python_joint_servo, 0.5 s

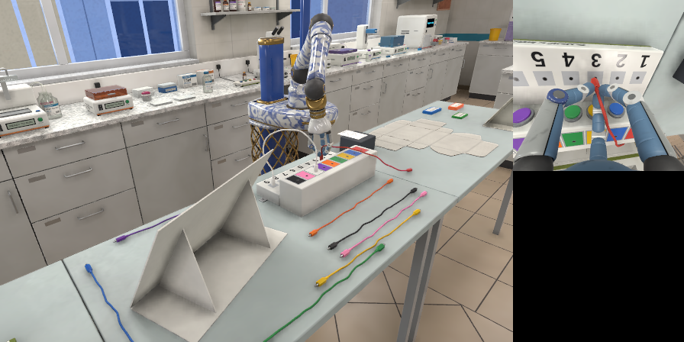R joints 29 44 -20 94 30 51 -128, 449 -308 93, 8 14 -99, 44 88 16, 6, tips 0 -15 148, 8 5 147, -7 4 147. Torso joints 583. Base. Camera 1213 -1289 593, -70 58 -42, 66 75 -4
arm.servo_j([0.507, 0.765, -0.342, 1.635, 0.518, 0.886, -2.229])
arm.gripper.move(0.006)
arm.move_thumb(0.000, -0.015, 0.148)
arm.move_index(0.008, 0.005, 0.147)
arm.move_middle(-0.007, 0.004, 0.147)
torso.move(0.583)
base.move(0.000, 0.000, 0.000)

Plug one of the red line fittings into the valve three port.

arm.gripper.move(0.000)
arm.move_thumb(0.000, -0.004, 0.144)
arm.move_index(0.003, 0.000, 0.145)
